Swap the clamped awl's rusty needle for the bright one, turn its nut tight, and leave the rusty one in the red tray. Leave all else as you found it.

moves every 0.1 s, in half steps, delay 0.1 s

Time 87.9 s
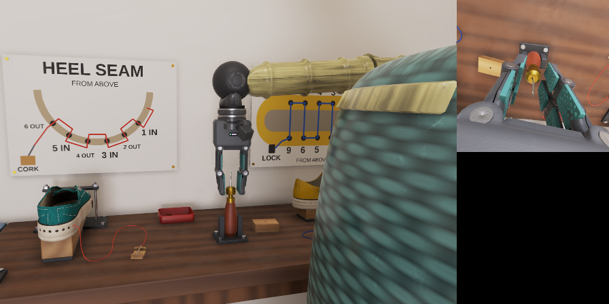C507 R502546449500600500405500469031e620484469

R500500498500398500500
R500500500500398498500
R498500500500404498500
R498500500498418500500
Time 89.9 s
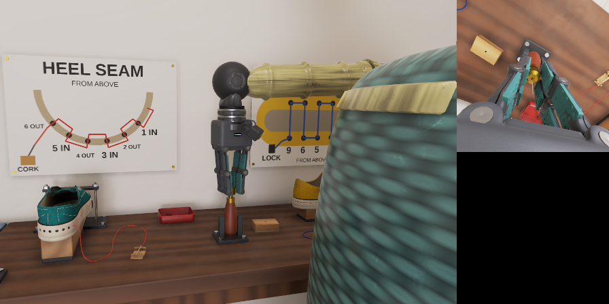C507 R502546449500600500404500471018e620484469

R500500500502604500500
R500500500502602500500
R500500500502602500500
R500500500502604500500
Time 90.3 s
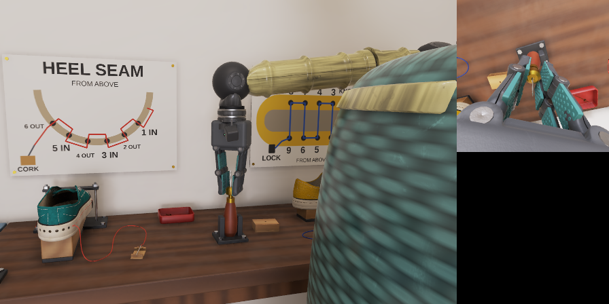C507 R502546449500600500412500547018e620474465

R500500500502608500500e498460480
R500500500502608500500
R500500500500608500500
R500500500502608500500
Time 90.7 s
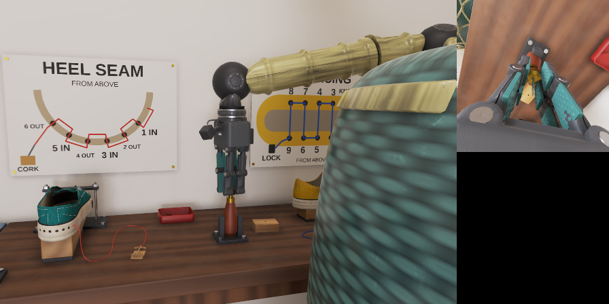C507 R502546449500600499474500597018e619465460

R500500500502608500500
R500500500502608500500
R500500500502608500500
R500498500502608500500
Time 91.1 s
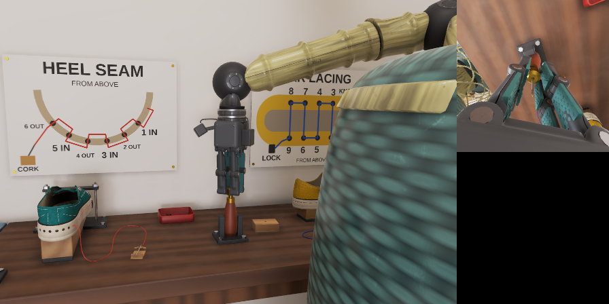C507 R501546449500600500553501584018e617454452

R500498500502608500500
R500498500502608500500
R500498500502608500500
R500498500502608498500
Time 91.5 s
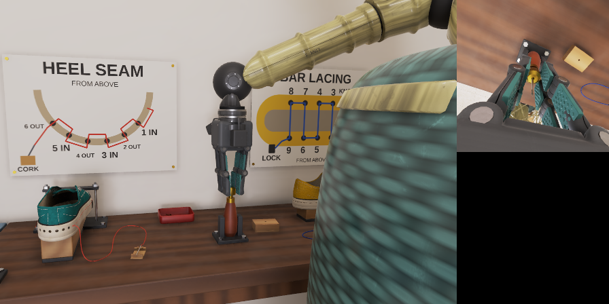C507 R502546449499600500598501518018e613441442

R500498500502606498500
R500498500502608498500
R500498500502606498500
R500498502502590500500e472466454
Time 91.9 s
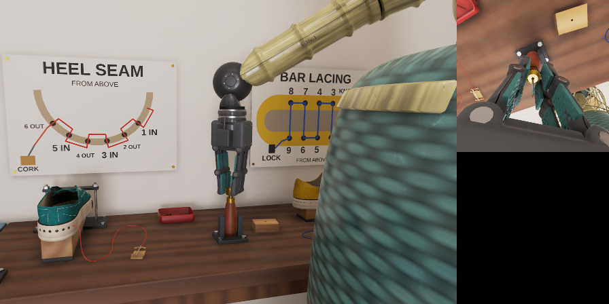C507 R502547449500600499586500449018e607433432

R500498502502570500500e486486479
R500498502500540500500
hold
hold
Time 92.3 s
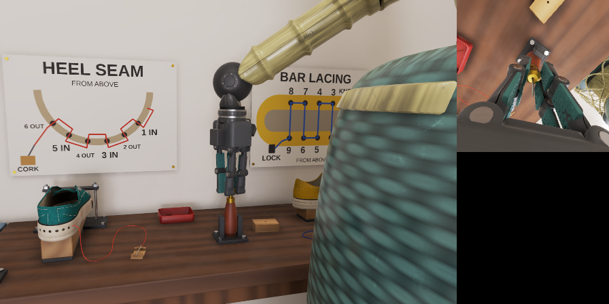C507 R502547449500600500556500417018e604428426

R500498502502498498512
hold
hold
hold
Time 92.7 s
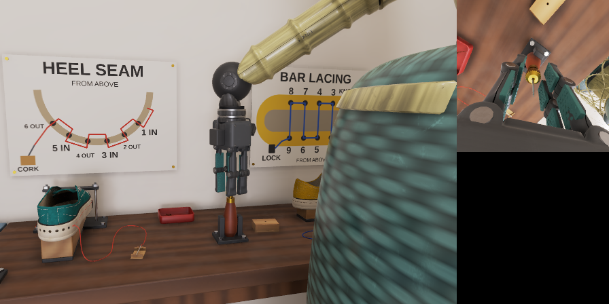C507 R502546449500600500557500418031e603428426

R500500498500496500500
R500500498500472500500
R500500500498442500500
R500502500498418500500
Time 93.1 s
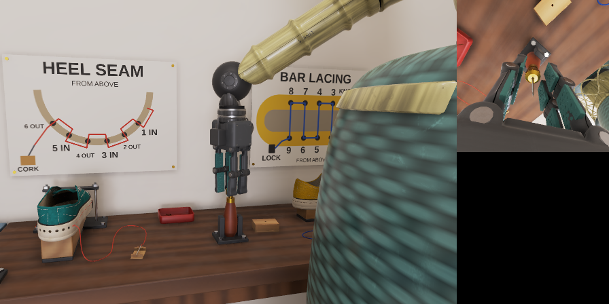C507 R502546449500600500569500427031e604429427

R500502500500400500500
R500500498500394500500
R500500500500392500500
R500500500500392500500
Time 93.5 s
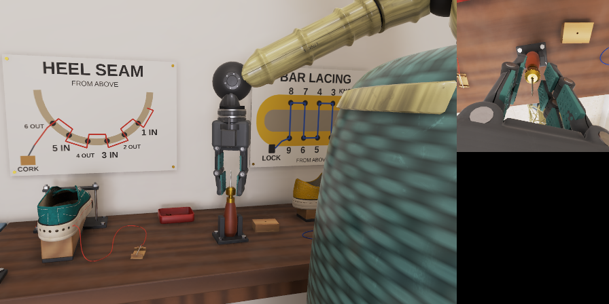C507 R502546449500600500600500504031e613443443

R500500500498392498500
R498500498498392498500
R498502500498394500500
R500502500500392500500
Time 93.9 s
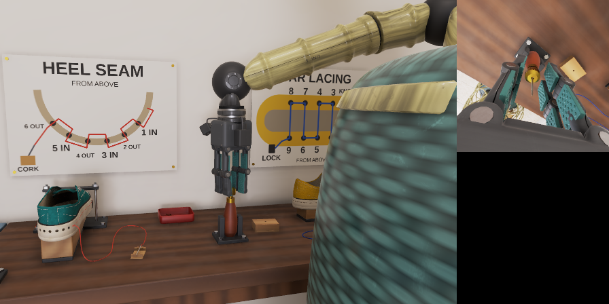C507 R502546449500600500565500576031e617455453

R500500500500392500500
R500500500500392500500
R500500498498392500500
R500502498498392498500
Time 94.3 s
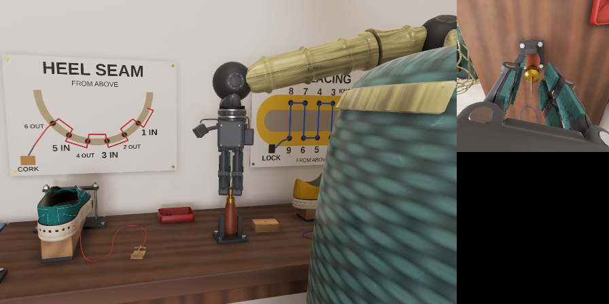C507 R502546449500600500499500600031e619464459

R498500500500394500500
R498500500500392500500
R500500500500392500500
R500502498498394498500
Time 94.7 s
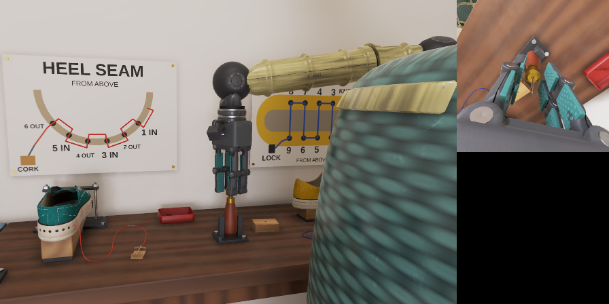C507 R502546449500600500426500567031e620474465

R500500498500396498500
R500500500500398500500
R500500500500398500500
R500502500500398498500e497542516
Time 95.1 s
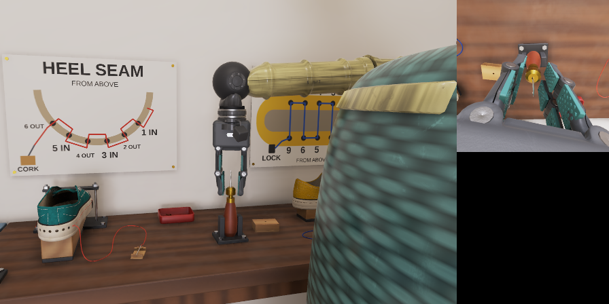C507 R502546449500600500401500485031e620485469

R498500498500398498500
R498500498498396500500
R500500500498396500500
R500502500500408500500
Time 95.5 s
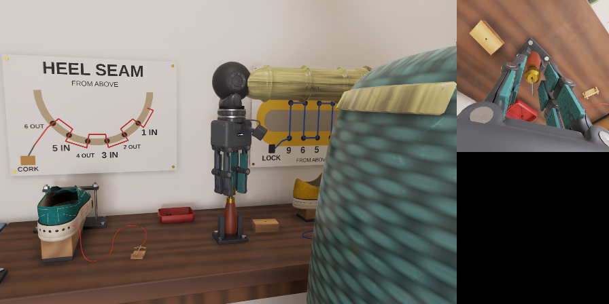C507 R502546449500600500433500426031e620491472

R500500500500422500500
R500500498500448498500
R500500500500478500500
hold
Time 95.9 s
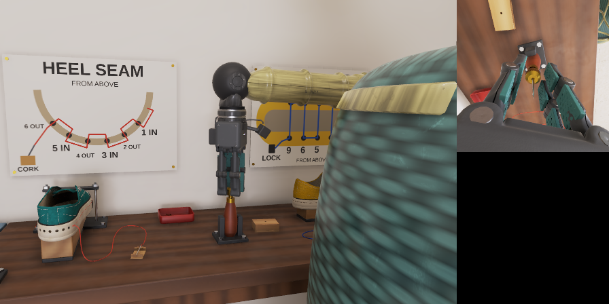C507 R502547449500600500477500403031e619496473

R500498500500500500478
hold
hold
R500500500
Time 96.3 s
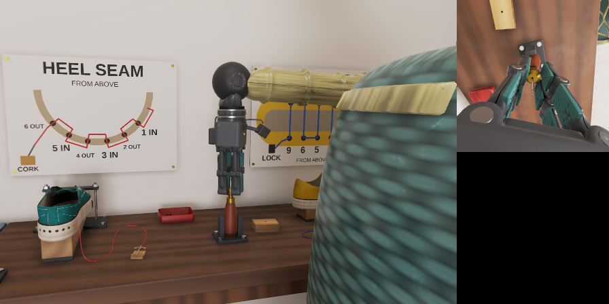C507 R502546449500600500477500403018e619496473

hold
R500500500500518500500e500500500
R500500500502546500500
R500500500502572500500
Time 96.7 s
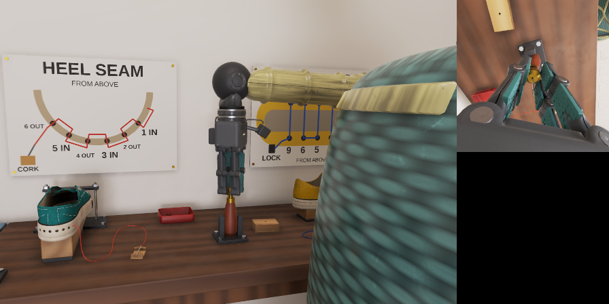C507 R502546449500600500467500406018e619496473

R500500500502590500500
R500500500502600500500e503468490
R500500500502602500500
R500500500502602500500
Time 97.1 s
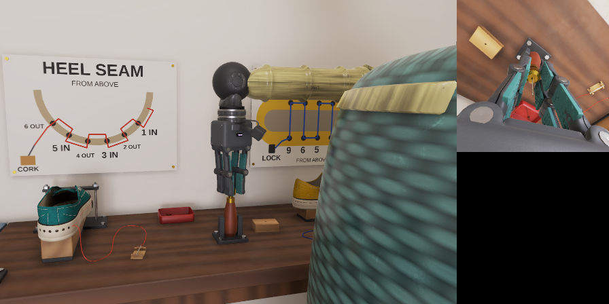C507 R502546449500600500414500448018e620490471

R500500500502604500500
R500500500502604500500e501464486
R500500500502602500500
R500500500500602500500
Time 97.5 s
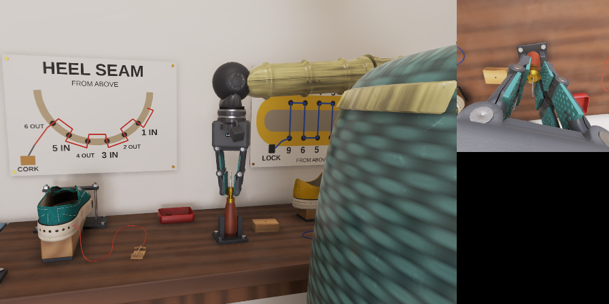C507 R502546449500600500406500533018e620480468

R500500500502606500500
R500500500502608500500
R500500500502608500500
R500500500502608500500e496458478
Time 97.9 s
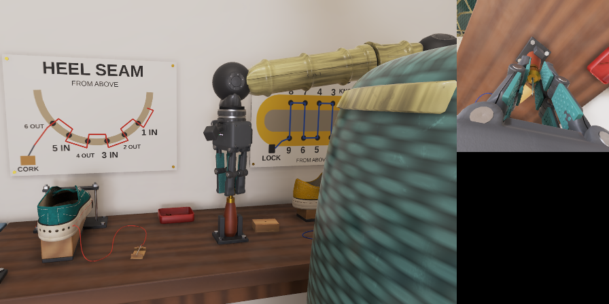C507 R502547449500600500459500591018e620470463

R500500500502608500500
R500500500502608500500
R500500500502608500500
R500500500502608500500
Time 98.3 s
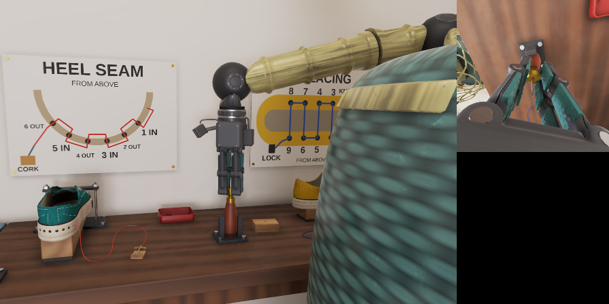C507 R502547449500600499539501592018e618460457

R500500500502608500500
R500500500502608500500
R500500500502608498500
R500500500502608498500
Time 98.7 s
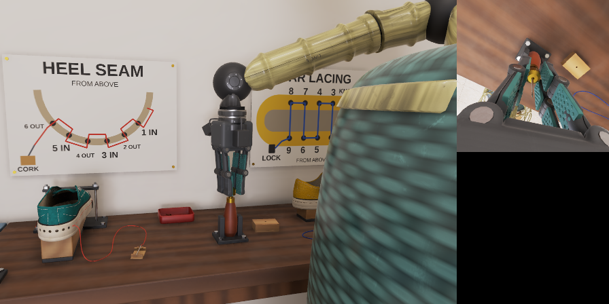C507 R502547449500600499594501534018e615448448

R500500500502608498500
R500500500502608498500
R500500500502608498500
R500500502502602498500
